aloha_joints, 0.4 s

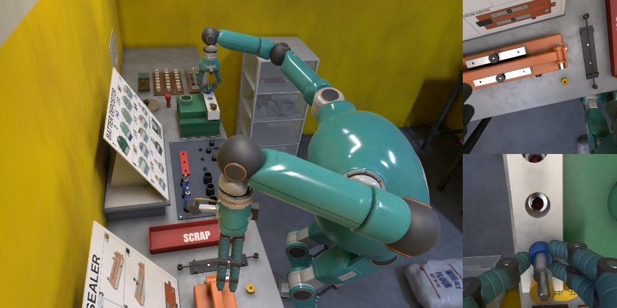R joints 111 87 -71 71 99 -100 -6, 558 -473 144, 1 0 -100, 96 28 1, 15, tips 0 -17 145, 12 15 147, -12 15 147. L joints 40 132 1 87 -50 104 -81, 394 464 301, 0 0 -100, 0 -100 0, 126, tips 0 75 145, 12 -74 147, -12 -74 147. Torso joints 378. Base. Camera 397 858 862, 2 -78 -63, -99 -8 7
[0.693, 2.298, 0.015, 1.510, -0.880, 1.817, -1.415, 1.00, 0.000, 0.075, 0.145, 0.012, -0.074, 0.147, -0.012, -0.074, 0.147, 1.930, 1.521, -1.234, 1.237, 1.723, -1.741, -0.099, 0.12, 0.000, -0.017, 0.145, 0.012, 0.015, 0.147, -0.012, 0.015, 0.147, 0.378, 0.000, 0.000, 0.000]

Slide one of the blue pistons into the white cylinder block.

[0.692, 2.299, 0.016, 1.510, -0.880, 1.817, -1.415, 1.00, 0.000, 0.075, 0.145, 0.012, -0.074, 0.147, -0.012, -0.074, 0.147, 1.919, 1.523, -1.234, 1.244, 1.724, -1.730, -0.097, 0.00, 0.000, -0.006, 0.141, 0.012, 0.006, 0.143, -0.012, 0.006, 0.143, 0.378, 0.000, 0.000, 0.000]
